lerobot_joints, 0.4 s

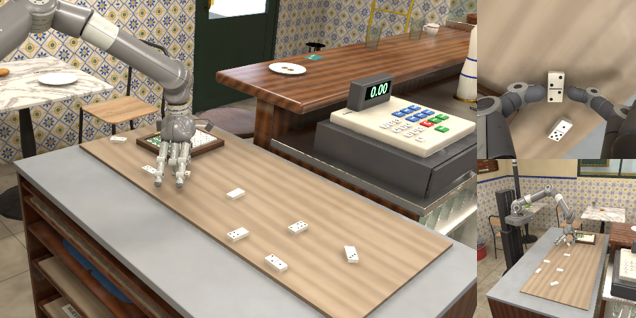R joints -40 62 -55 88 32 66 87, 684 17 30, 3 -12 -99, -67 -74 7, 30, tips 0 -28 158, 30 125 157, 0 25 160, -30 125 157. Torso joints 827. Base. Camera 80 -1200 738, 49 75 -44, 85 -52 7
{"j1.pos": -39.7, "j2.pos": 62.0, "j3.pos": -55.4, "j4.pos": 87.7, "j5.pos": 32.0, "j6.pos": 66.1, "j7.pos": 86.6, "grip.pos": 20, "thumb_x.pos": 0.0, "thumb_y.pos": -28.1, "thumb_z.pos": 157.8, "index_x.pos": 30.3, "index_y.pos": 125.0, "index_z.pos": 156.6, "middle_x.pos": 0.0, "middle_y.pos": 25.4, "middle_z.pos": 160.5, "ring_x.pos": -30.3, "ring_y.pos": 124.5, "ring_z.pos": 157.0, "t1.pos": 826.8, "forward.pos": 0.0, "left.pos": 0.0, "turn_left.pos": 0.0}

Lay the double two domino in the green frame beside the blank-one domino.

{"j1.pos": -39.5, "j2.pos": 62.5, "j3.pos": -55.1, "j4.pos": 87.6, "j5.pos": 32.6, "j6.pos": 65.5, "j7.pos": 86.6, "grip.pos": 12, "thumb_x.pos": 0.0, "thumb_y.pos": -24.3, "thumb_z.pos": 158.0, "index_x.pos": 30.3, "index_y.pos": 124.3, "index_z.pos": 156.4, "middle_x.pos": 0.0, "middle_y.pos": 19.5, "middle_z.pos": 160.5, "ring_x.pos": -30.3, "ring_y.pos": 124.5, "ring_z.pos": 157.1, "t1.pos": 826.8, "forward.pos": -0.1, "left.pos": 0.0, "turn_left.pos": 0.0}
